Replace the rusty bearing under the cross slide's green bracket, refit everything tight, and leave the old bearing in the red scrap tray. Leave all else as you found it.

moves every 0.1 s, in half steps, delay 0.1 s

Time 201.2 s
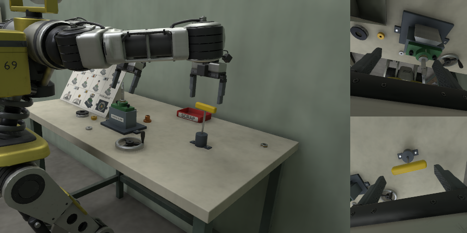C517 R530550479500600501575500434104e516503406 L451563527472590468575500434110e399507560

R502478468 L500558456491500507500
R500492486 L495552479
L499536494
L500518502
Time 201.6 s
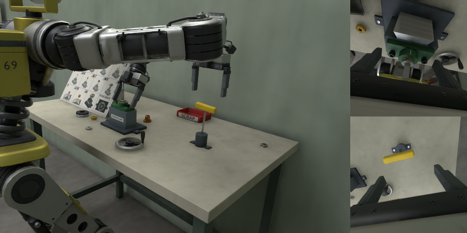C517 R531546473500600501575500434104e515503403 L452574518467587463575500434110e402513558

L500506502500500500500
hold
hold
L500500500500500500460
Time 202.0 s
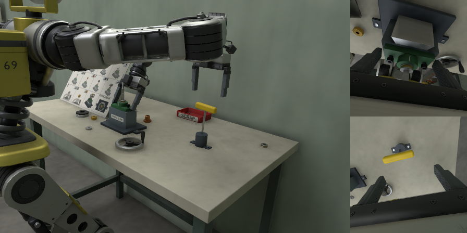C517 R531546473500600501575500434104e515503403 L452575519467587463575500434110e402513558

L500500500500500500460
L500500500500500500460
L500500500500500500490
R500500498 L500498500500500500490
L500486500500500500490
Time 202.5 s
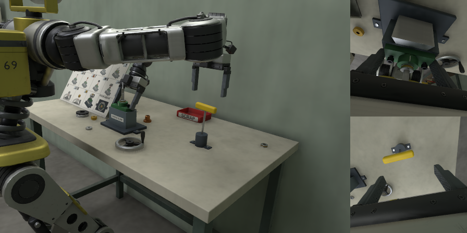C517 R531546473500600501575500434104e515503403 L452575519467587463575500434096e402513558

L500470500
R500500500 L500446500
L500428500
L500420500e496458499
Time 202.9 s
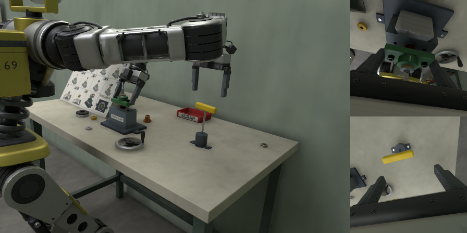C517 R531546472500600501575500434104e515503403 L452565519467587463575500434096e401509558

L500420500e496458498
L500422500e497458496
L500426500
L498440502
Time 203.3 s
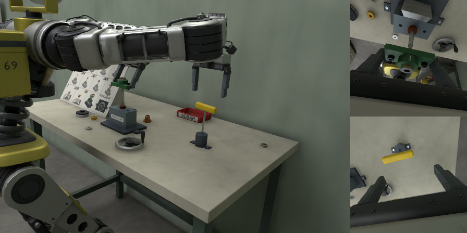C517 R531546473500600501575500434104e515503403 L452549519467587463575500434096e400500558

L491458505500498500500
L472478515498496500500
L448492526498494500500
L431508535500492500500
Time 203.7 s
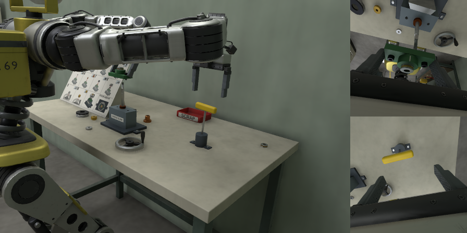C517 R531546472500600501575500434104e515503403 L446543522469587462577499436096e393498561

L422520540500490502500e417508536
L418528542500490502500e407512532
L418532542500490500500e406516526
L418536542500492500500e409520519
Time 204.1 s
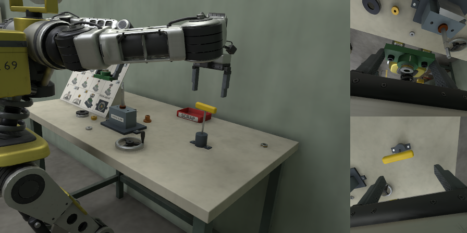C517 R531546473500600501575500434104e515503403 L428549531472587460582500442096e373501568

L420536542500492502500e408522512
L422538540498490502500e413522505
L422540540500490502500e413522499
L422540540500490500500e410524493
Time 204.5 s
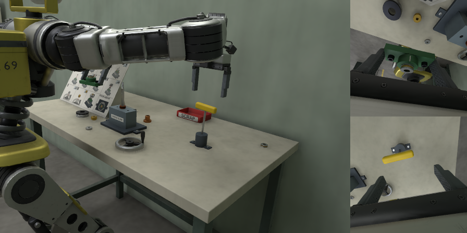C517 R531546473500600501575500434104e515503403 L410558540474587458585500448096e353506570

L422542538500492500500e413522487
L424544539500492500500e422520482
L426546539500490502500e426518478
L426548539500490502500e431516475
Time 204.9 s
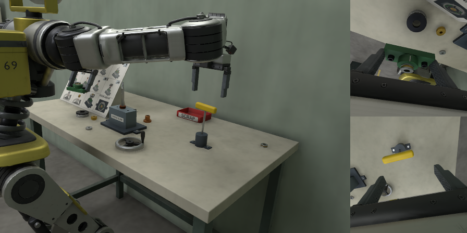C517 R531546472500600501575500434104e515503403 L393569548478587456589500454096e335510566

L429550537500490500500
L431554535500490500500
L435556534500492502500
L450554526500494502500
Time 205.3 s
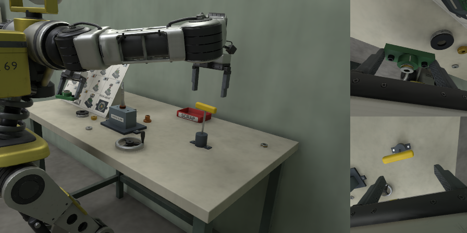C517 R531546473500600501575500434104e515503403 L378581556481587454592500461096e323514560

L467548518500494500500
L485546510
L496542503
L502532500
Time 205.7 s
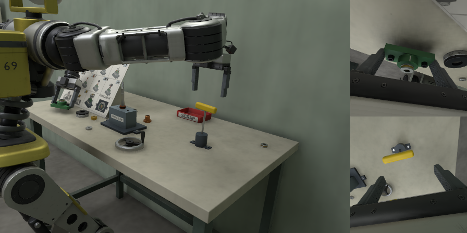C517 R531546473500600501575500434104e515503403 L373592559482587454593500463096e322516559

L500522498
L500510500
hold
hold
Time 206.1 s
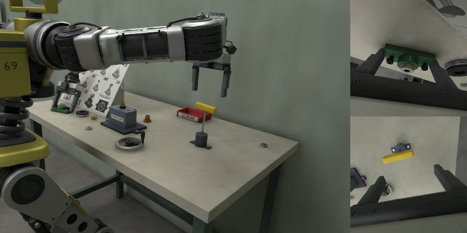C517 R531546473500600501575500434104e515503403 L373595558482587454593500463096e323517560

hold
R488500517502500498460e501490508 L500500500500500500514
R473500537507500495460
R454500563511500491460
R439502579514500488478
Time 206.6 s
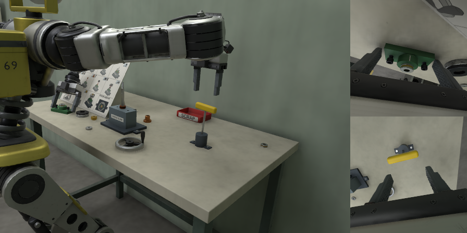C517 R527546478503600504575500434050e515502406 L373595559482587454593500463110e323517560

R432502586516500486500
R431502586516500486500 L500498498
R427504583516500486500e502482565 L500488498
R425506583518500486500e497480570 L500474500
